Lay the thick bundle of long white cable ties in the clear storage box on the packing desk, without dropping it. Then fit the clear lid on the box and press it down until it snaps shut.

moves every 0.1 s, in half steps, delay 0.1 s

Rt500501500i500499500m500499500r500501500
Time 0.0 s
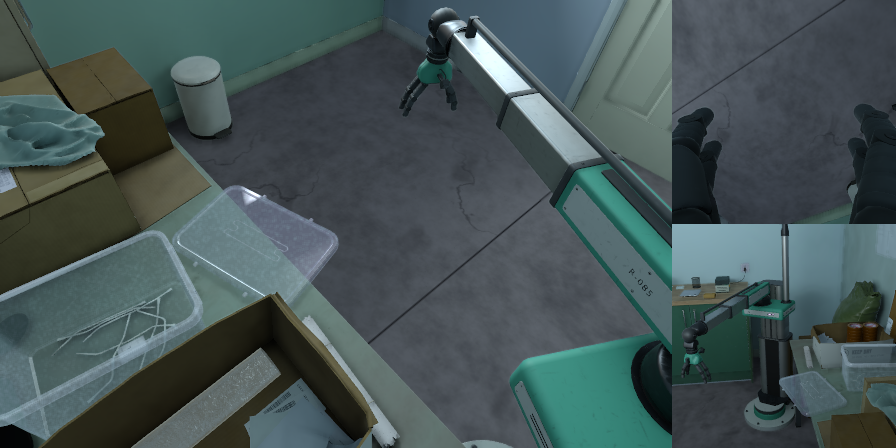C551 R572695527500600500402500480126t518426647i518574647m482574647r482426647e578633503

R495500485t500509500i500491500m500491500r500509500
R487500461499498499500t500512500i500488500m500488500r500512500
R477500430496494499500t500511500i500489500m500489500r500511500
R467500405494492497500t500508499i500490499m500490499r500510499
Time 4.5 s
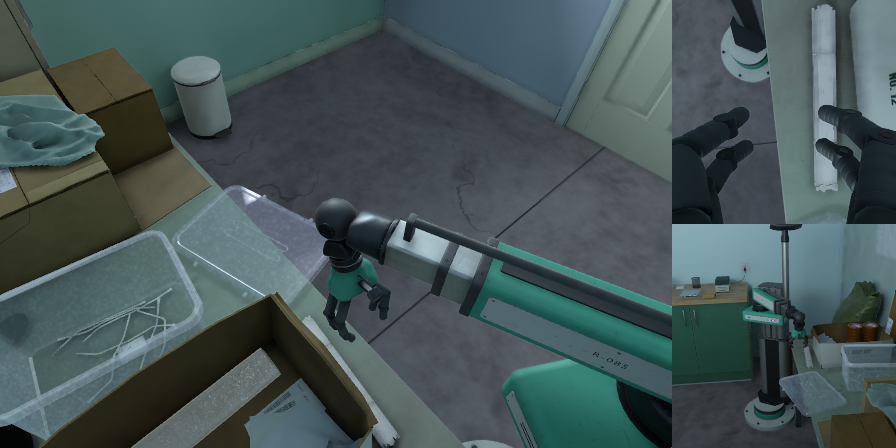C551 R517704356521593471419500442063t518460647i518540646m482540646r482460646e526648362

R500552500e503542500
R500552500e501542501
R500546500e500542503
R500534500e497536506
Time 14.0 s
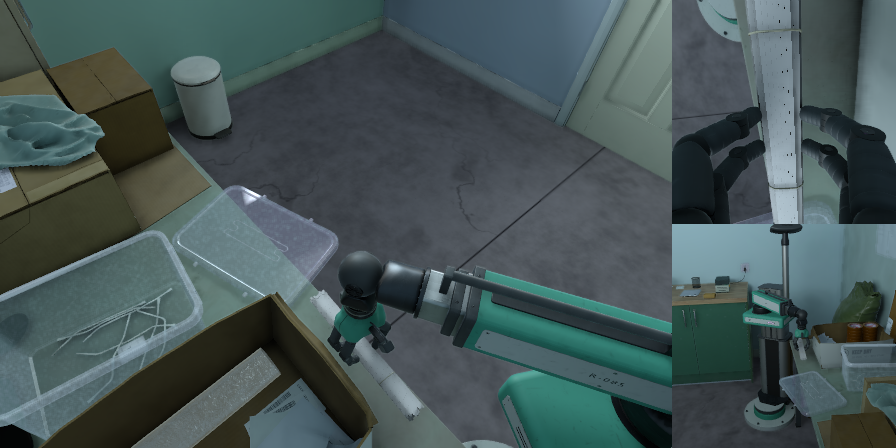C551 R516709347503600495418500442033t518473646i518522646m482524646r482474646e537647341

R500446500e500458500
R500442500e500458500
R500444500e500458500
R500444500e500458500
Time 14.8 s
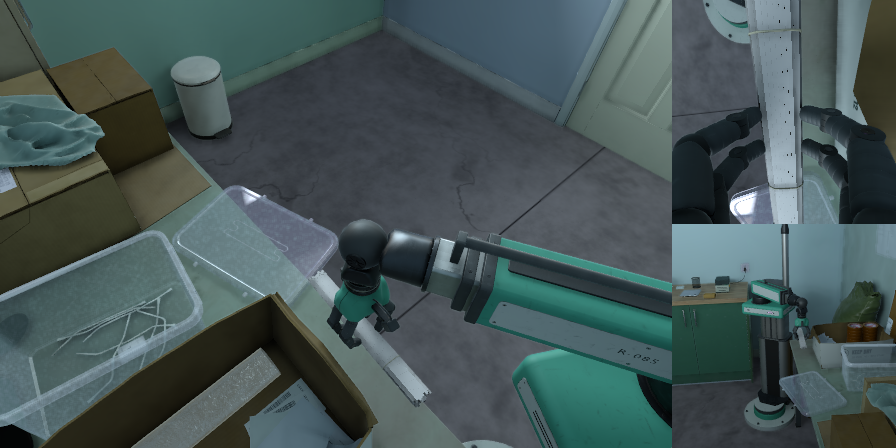C551 R516689347503600495418500442033t518473646i518522646m482524646r482474646e537627341

R500444500e500458500
R500446500e500458500
R500454500e501458499
R500466500e501466499
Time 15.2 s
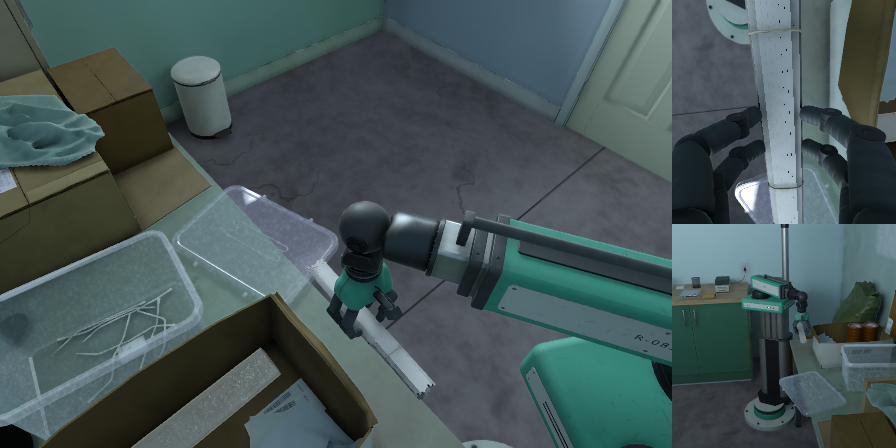C551 R516679347503600495418500442033t518473646i518522646m482524646r482474646e538617341

R500482500e500482500
hold
hold
R492500500499498504500
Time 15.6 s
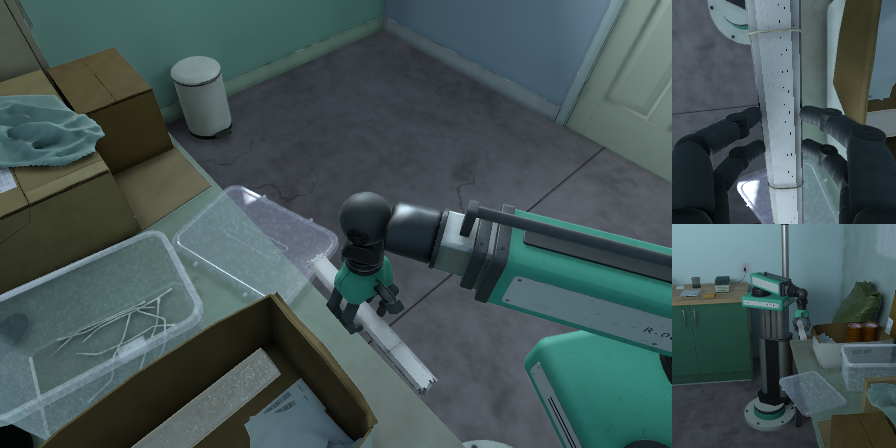C551 R516677347503600495418500442033t518473646i518522646m482524646r482474646e538615341

R480500501495496509500
R468498503491492510500
R455496505488488513500
R439494504485484519500
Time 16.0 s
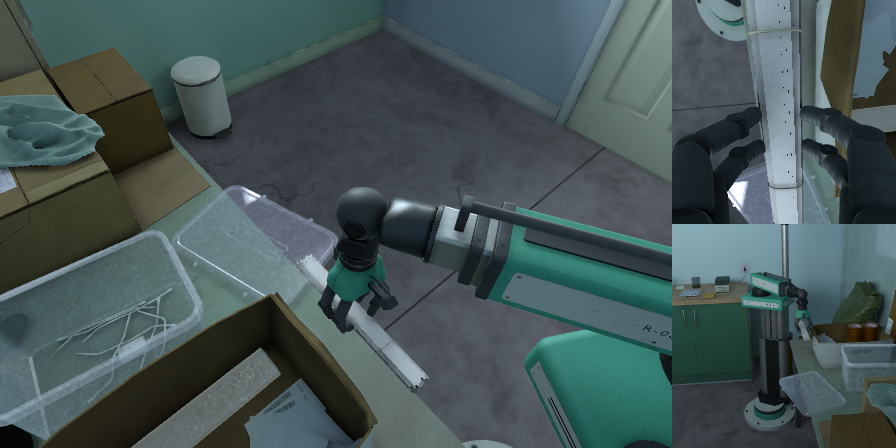C551 R508676347495599489423489438033t518473646i518522646m482524646r482474646e535615345

R428492505481482524500
R418488507480480522500
R413484507480478519500
R408480506481476518500
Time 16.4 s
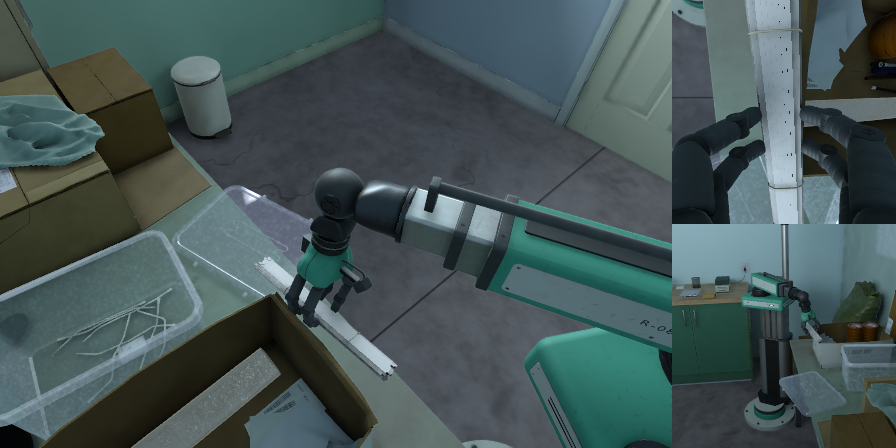C551 R490673348482594473436468430033t518473646i518522646m482524646r482474646e524615355

R405478506480476517500
R401480507481476515500
R398484507484474512500
R397486506488474508500
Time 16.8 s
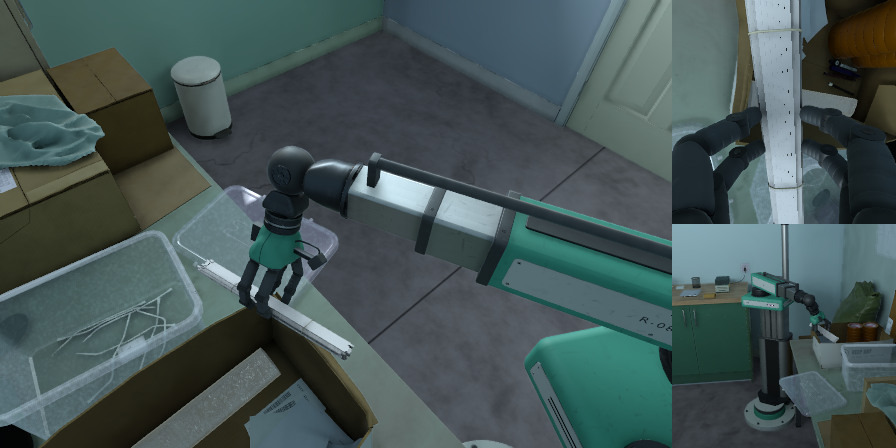C551 R468669349479587456455452425033t518473646i518522646m482524646r482474646e504615365

R397488503490474505500
R397494503494474503500
R395498505499474501500
R395504505504474498500t500522492i500469486
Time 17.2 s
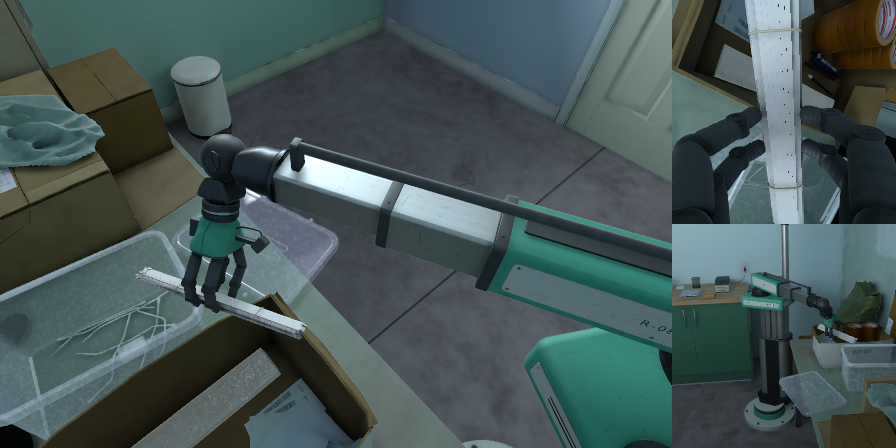C551 R445667350487585449472447420033t518473646i518522646m482524646r482474646e476615371

R394510503508474497500
R394514503513476498500
R397516503518476498500
R400518503521476498500
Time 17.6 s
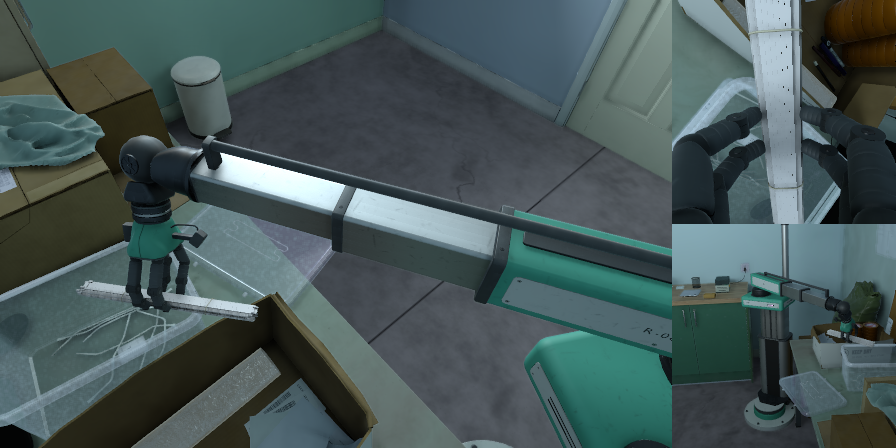C551 R422670351499590456488456411033t518473646i518522646m482524646r482474646e447615370

R400520500524476497500
R405518500527476500500
R411516500528478502500
R416514500530480503500
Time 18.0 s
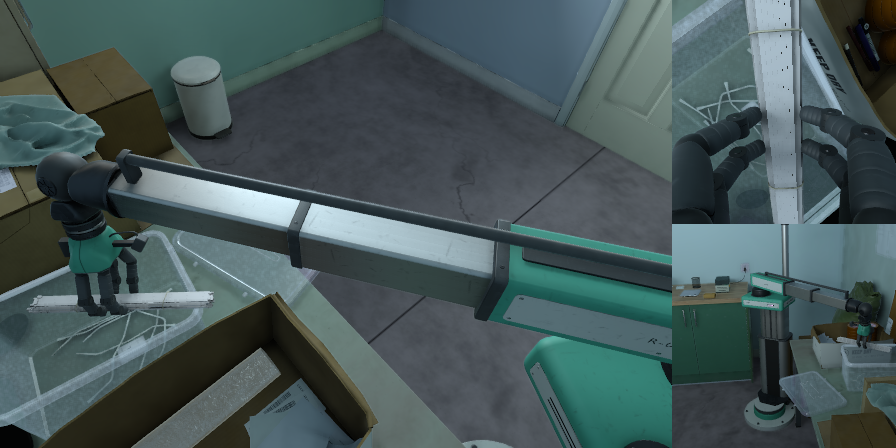C551 R401675351506597475505474403033t518473646i518522646m482524646r482474646e421615360

R422512499530480503500
R436508499527484503500
R449504499521488503500
R465502500516490504500
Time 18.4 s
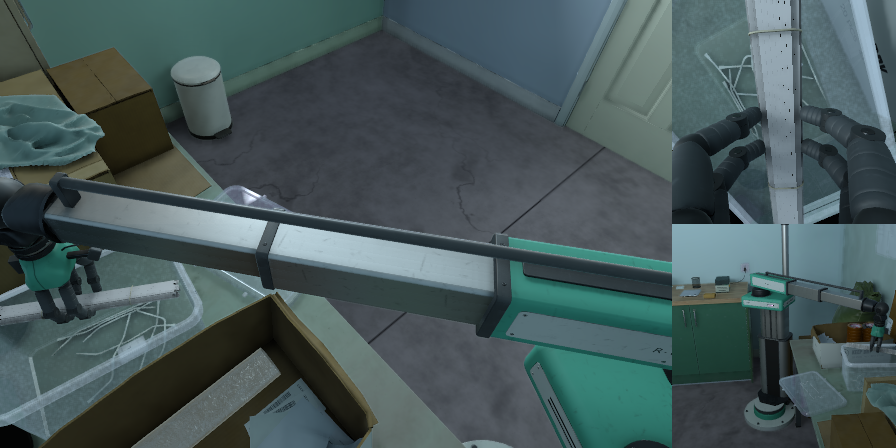C551 R386676352506600495518494402033t518473646i518522646m482524646r482474646e407615350

R476500500513494504500
R489500501
R497500500
R500500500500500500500
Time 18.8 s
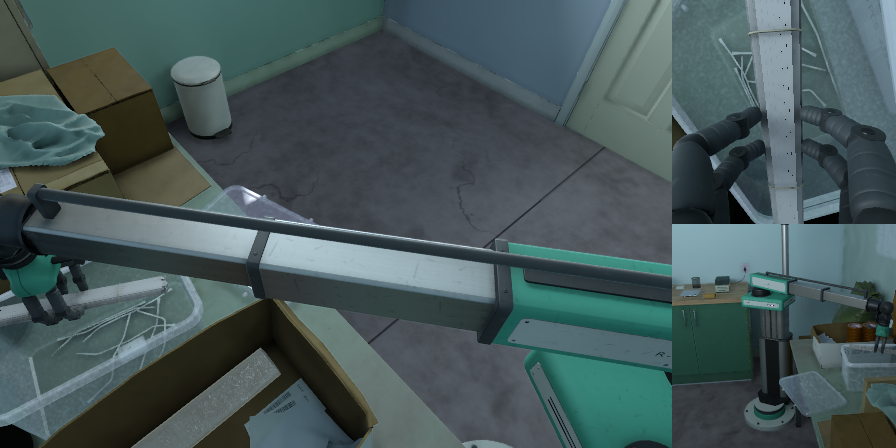C551 R383677352505600501520500402033t518473646i518522646m482524646r482474646e405615347

hold
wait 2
R500502500
R500510500e499510501
R500522500e499522501
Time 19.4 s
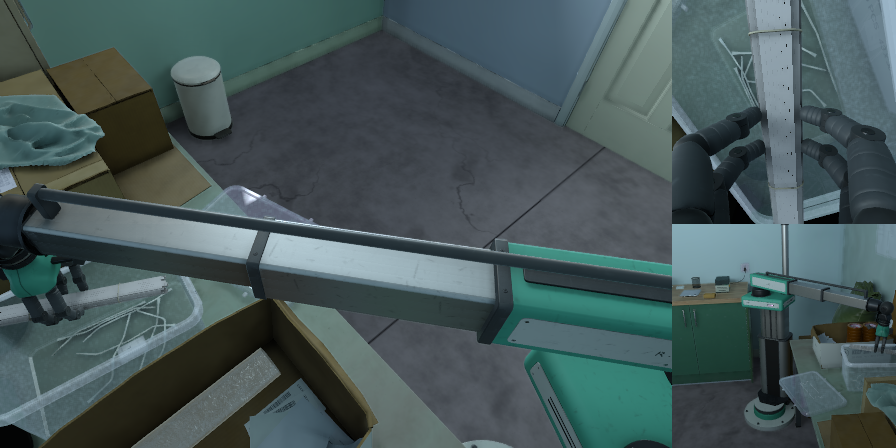C551 R383677352505600501520500402033t518473646i518522646m482524646r482474646e405616347

R500532500e499532501
R500542500e499538501
R500550500e500542500
R500556500e501544501
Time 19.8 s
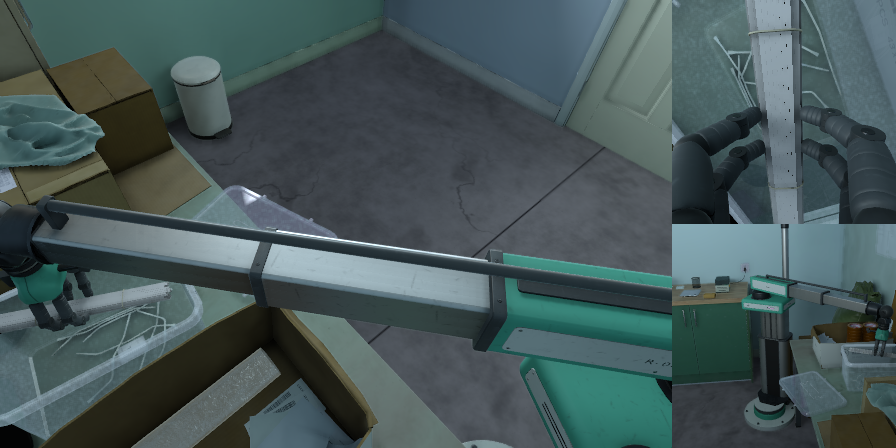C551 R383685352505600501520500402033t518473646i518522646m482524646r482474646e405624347

R500556500e500542500
R500556500e499542501
R500556500e499542501
R500556500e499542501
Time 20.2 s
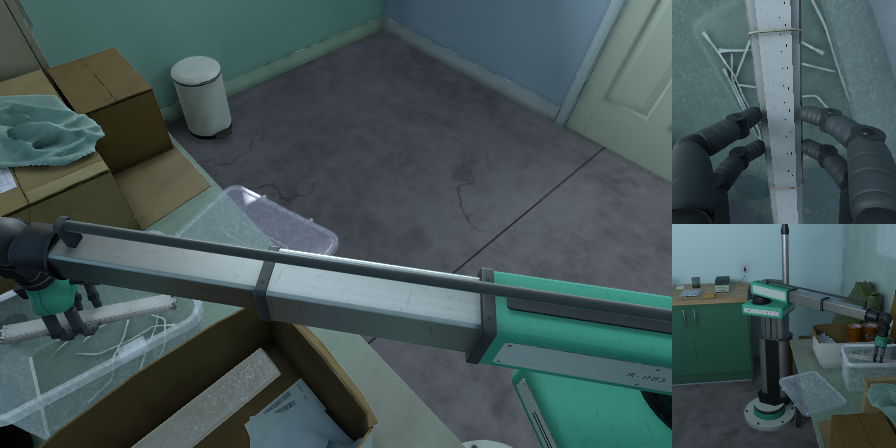C551 R383695352504600501520500402033t518473646i518522646m482524646r482474646e405634347

R500554500e499542501
R500556500e499542501
R500556500e499542501
R500556500e499542501
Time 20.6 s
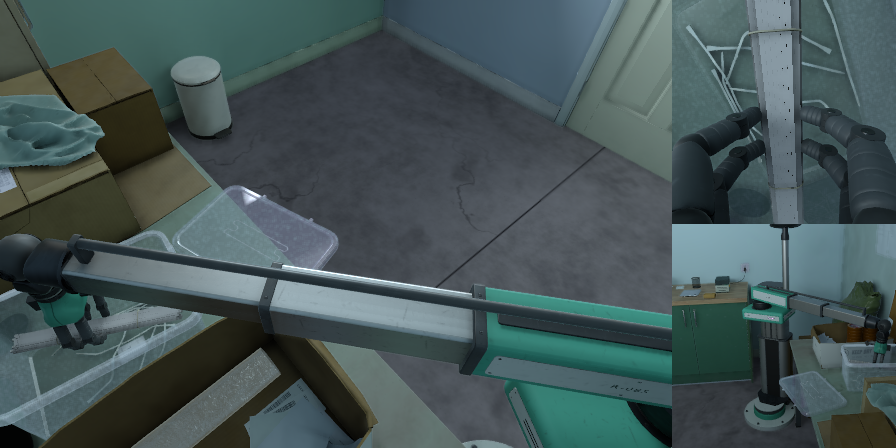C551 R383705352504600501520500402033t518473646i518522646m482524646r482474646e405644347

R500558500e499542501
R500556500e499542501
R500556500e499542501
R500554500e499542501
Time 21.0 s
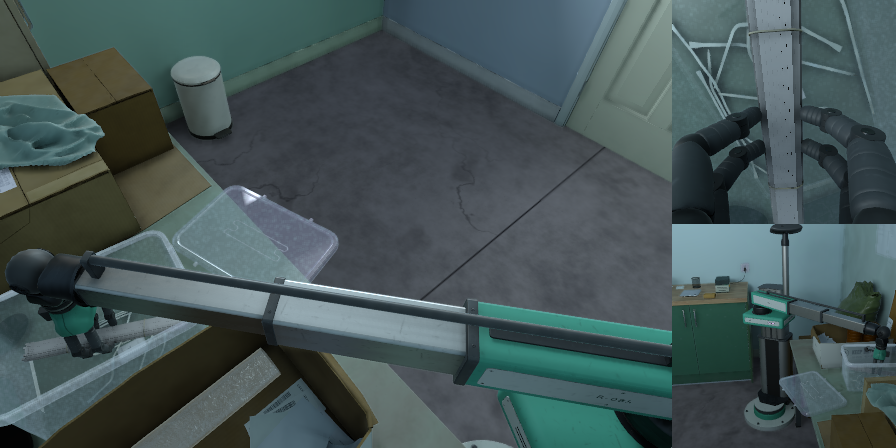C551 R383715352504600501520500402033t518473646i518522646m482524646r482474646e405654347

R500554500e499542501
R500548500e497542500
R500538500e497538500
R500524500e497524500
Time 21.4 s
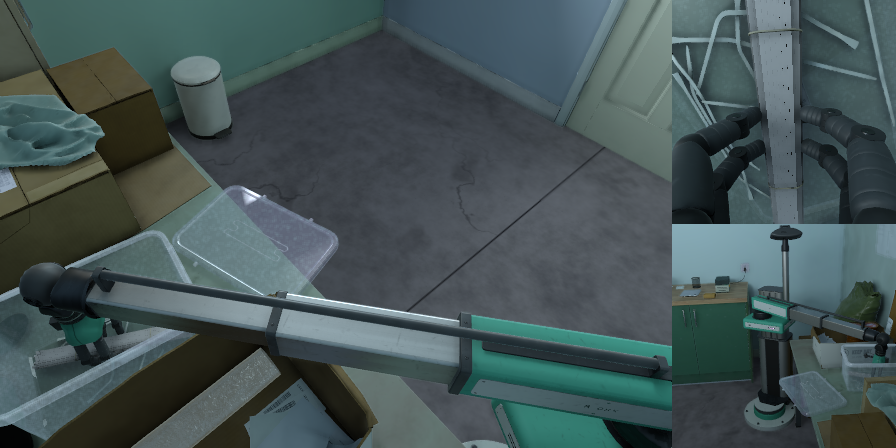C551 R383725352505600501520500402033t518473646i518522646m482524646r482474646e405664347

hold
hold
hold
hold
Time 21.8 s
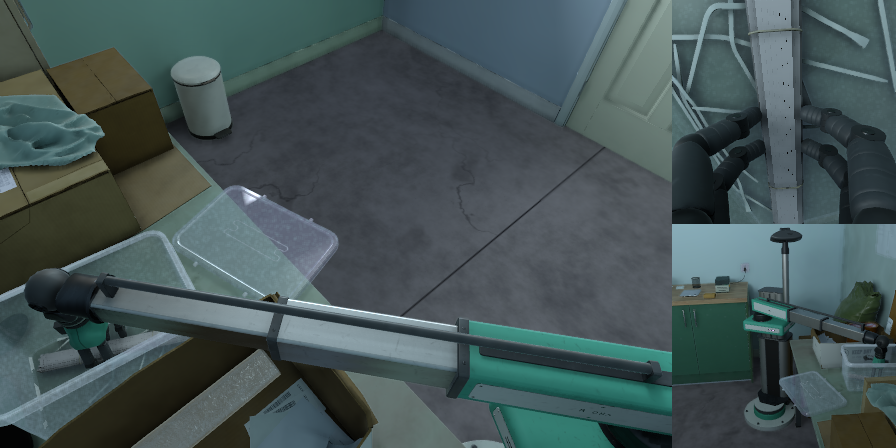C551 R383726352505600501520500402033t518473646i518522646m482524646r482474646e405665347

Rt500516494i500476491m500475490r500527490
Rt500506499i500491498m500491498r500510498
Rt500499500i500501500m500501500r500499500
Rt500498500i500502500m500502500r500498500
Rt500497500i500503500m500503500r500497500
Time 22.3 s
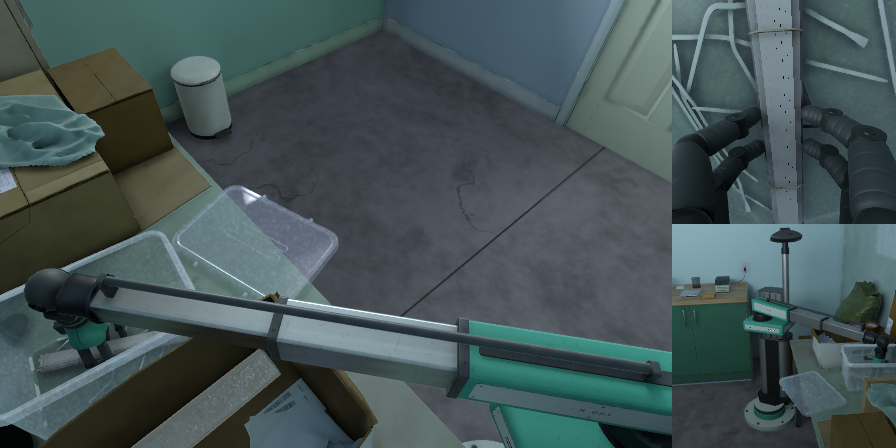C551 R383726352505600501520500402037t518471646i518525646m482526646r482472646e405665346

Rt500496500i500503500m500503500r500496500
Rt500495500i500508500m500506500r500495500
Rt500497500
Rr500498500
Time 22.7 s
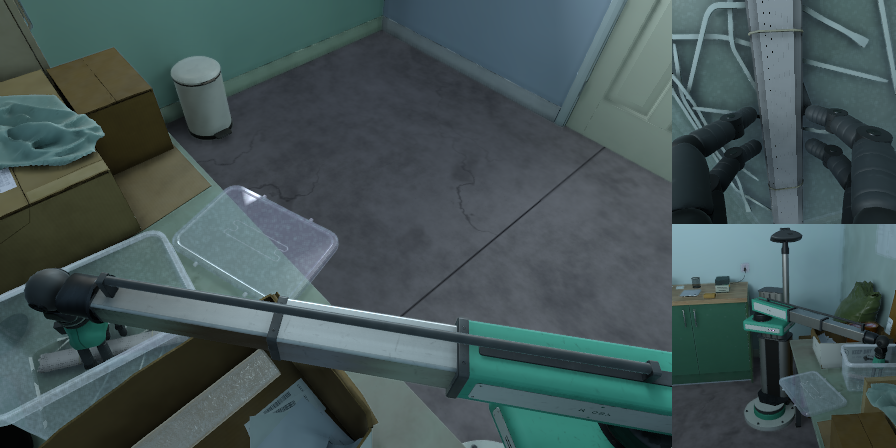C551 R383726352505600501520500402048t518466646i518531647m482531646r482467646e405665347

Rm500502500
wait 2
R500498500
R500490500e499490501
R500478500e499480501
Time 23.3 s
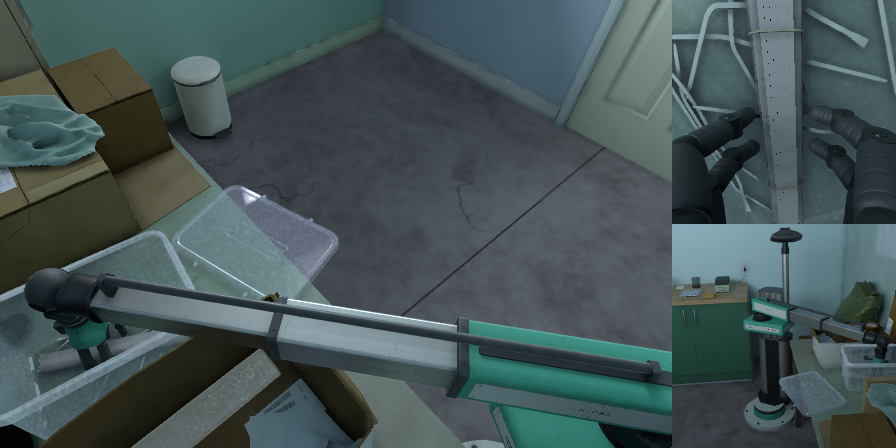C551 R383726352505600501520500402051t518466646i518533646m482533646r482467646e405664347

R500468500e499468501
R500458500e497462500
R500450500e497458500
R500444500e497456500
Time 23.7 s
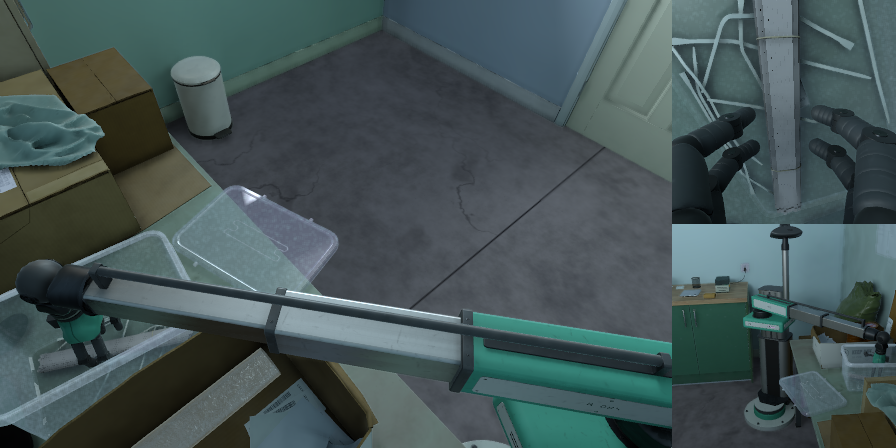C551 R383717352505600501520500402051t518466646i518533646m482533646r482467646e405656347

R500444500e497456500
R500442500e497458500
R500444500e499458499
R500446500e500458500
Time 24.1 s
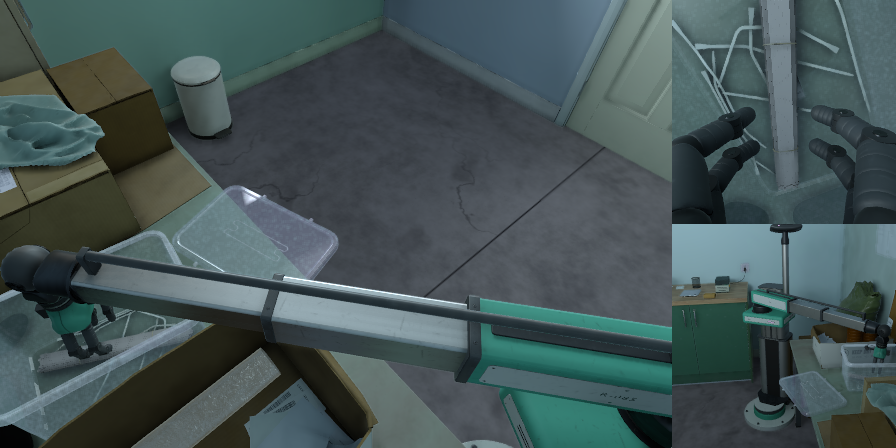C551 R383707352505600501520500402051t518466646i518533646m482533646r482467646e404646347

R500444500e500458500
R500444500e499458501
R500446500e500458500
R500444500e500458500
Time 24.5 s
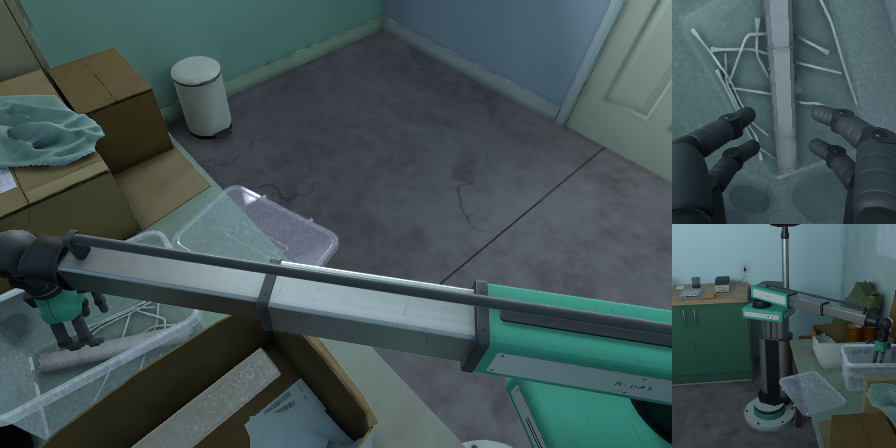C551 R383697352505600501520500402051t518466646i518533646m482533646r482467646e405636347

R500444500e499458499
R500444500e500458500
R500446500e500458500
R500446500e500458500
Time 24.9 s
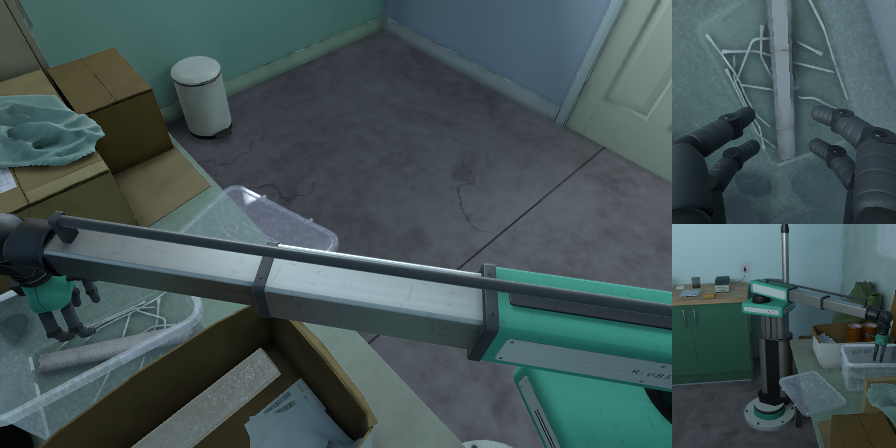C551 R383687352505600501520500402051t518466646i518533646m482533646r482467646e404626347

R500446500e500458500
R500452500e500458500
R500464500e500464500
R500480500e500480500
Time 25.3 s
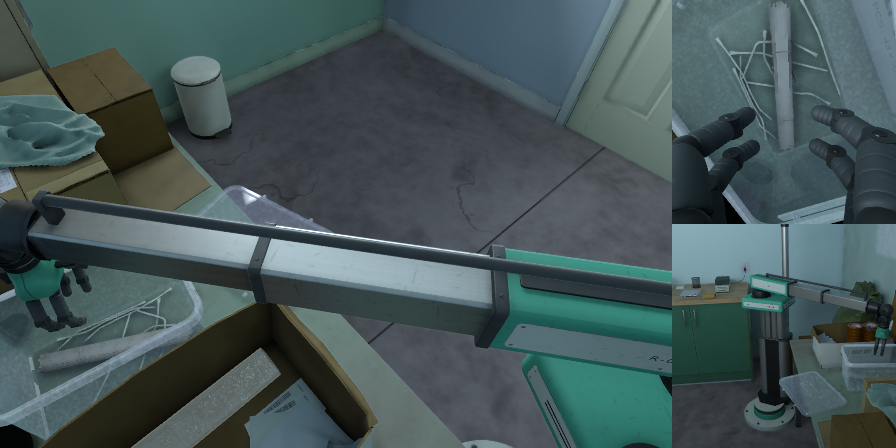C551 R383678352505600501520500402051t518466646i518533646m482533646r482467646e405616347

hold
hold
hold
hold
R518500501496506504500t500495500i500506500m500506500r500494500
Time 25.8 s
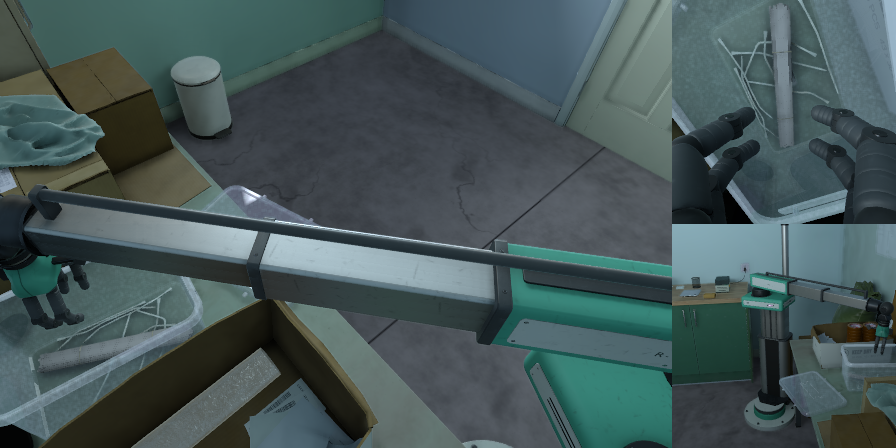C551 R383677352505600501520500402051t518466646i518533646m482533646r482467646e405616347

R541500500492516509500
R562498500487524515500
R575496501484532518500
R581494506481534518500
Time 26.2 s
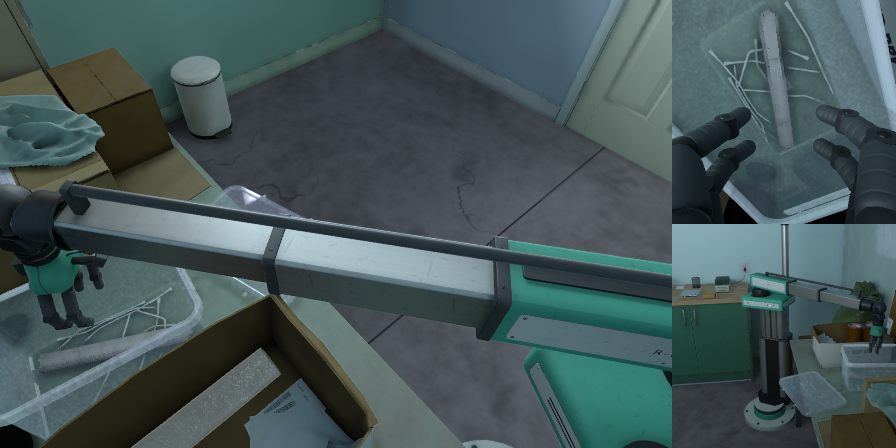C551 R393677352496600494507494400061t518462646i518538646m482538646r482462646e423616351

R580490511480534519500
R577488513481536521500
R577486516482536519500
R576482521482534519500
